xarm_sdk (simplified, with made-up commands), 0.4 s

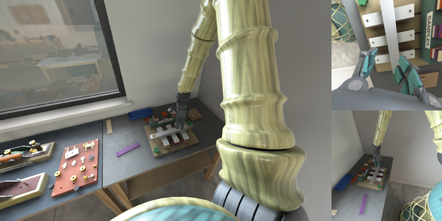R 565 -456 155, -1 1 -100, 77 -64 -1, 58. Base. Camera 122 -48 757, 65 -43 -63, -55 -83 0
arm.set_servo_cartesian([565.1, -455.9, 155.3, -179.5, 0.0, 50.5])
arm.set_gripper_position(438)
base.move(0.0, 0.0, 0.0)

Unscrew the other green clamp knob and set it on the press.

arm.set_servo_cartesian([568.4, -503.8, 154.8, -179.9, 0.2, 1.1])
base.move(0.1, 0.0, 0.0)
